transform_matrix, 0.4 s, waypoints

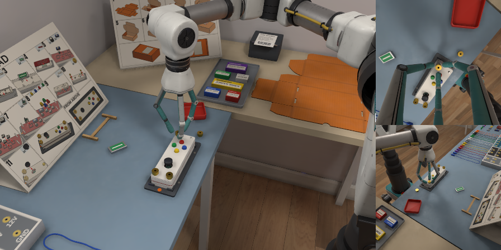R 520 -113 856, 0 1 -100, -100 -8 0, 25, tips 0 -19 199, 17 10 199, -16 9 199. Base. Camera 197 564 1470, 31 -72 -62, -92 -40 1
matrix: 0.081 -0.997 0.004 0.520 -0.997 -0.081 0.005 -0.113 -0.005 -0.004 -1.000 0.856; gripper: 0.025; thumb: 0.000 -0.019 0.199; index: 0.017 0.010 0.199; middle: -0.016 0.009 0.199
base: 0.000 0.000 0.000

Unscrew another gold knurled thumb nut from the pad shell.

matrix: -0.897 -0.443 -0.004 0.519 -0.443 0.897 0.001 -0.114 0.003 0.002 -1.000 0.855; thumb: 0.000 -0.018 0.199
